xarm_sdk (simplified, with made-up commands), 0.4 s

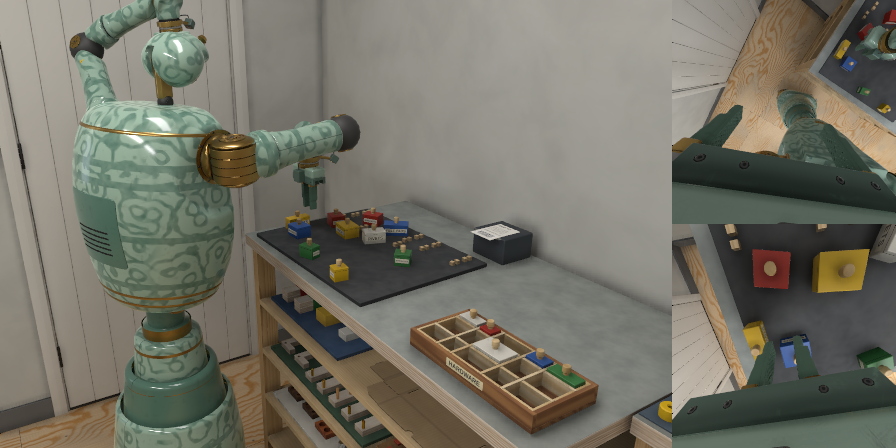R 513 -48 100, 0 -1 -100, -25 -97 1, 26. L 287 240 485, 10 0 -100, 1 -100 0, 110. Base. Camera -788 -1243 680, 72 60 -34, 64 -77 -1
right.set_servo_cartesian([512.6, -47.9, 100.0, 179.2, -0.4, -14.8])
right.set_gripper_position(203)
left.set_servo_cartesian([287.0, 239.9, 485.1, 179.8, -5.5, 0.3])
left.set_gripper_position(850)
base.move(0.0, 0.0, 0.0)

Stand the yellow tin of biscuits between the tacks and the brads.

right.set_servo_cartesian([511.2, 5.6, 93.2, 179.8, -0.7, -14.1])
left.set_servo_cartesian([286.8, 239.8, 485.1, 179.8, -5.5, 0.3])
base.move(0.0, 0.1, 0.0)
